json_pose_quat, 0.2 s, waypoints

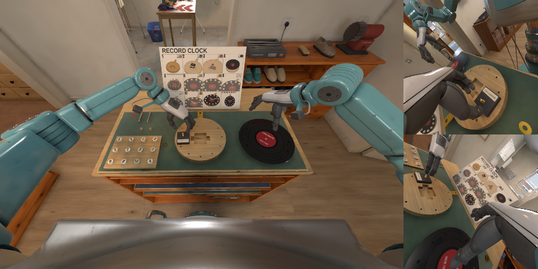R 464 -230 176, 0 0 -100, 86 51 0, 96, tips 15 -12 123, 21 106 124, 4 106 125. L 471 86 103, -4 0 -100, 21 98 -1, 43, tips 15 -18 124, 24 -76 125, 6 -76 125. Base. Head 0 55. Camera 121 0 551, 57 0 -82, 0 -100 0
{"right": {"position": [0.464, -0.230, 0.176], "rotation": [0.001, 0.497, 0.868, 0.001], "gripper": 0.096, "thumb": [0.015, -0.012, 0.123], "index": [0.021, 0.106, 0.124], "middle": [0.004, 0.106, 0.125]}, "left": {"position": [0.471, 0.086, 0.103], "rotation": [0.018, -0.104, -0.994, 0.002], "gripper": 0.043, "thumb": [0.015, -0.018, 0.124], "index": [0.024, -0.076, 0.125], "middle": [0.006, -0.076, 0.125]}, "base": [0.000, 0.000, 0.000], "head": [-0.001, 0.959]}

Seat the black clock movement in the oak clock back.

{"left": {"position": [0.470, 0.086, 0.102], "rotation": [0.013, 0.036, -0.999, 0.004], "index": [0.023, -0.076, 0.125]}, "head": [-0.004, 0.960]}
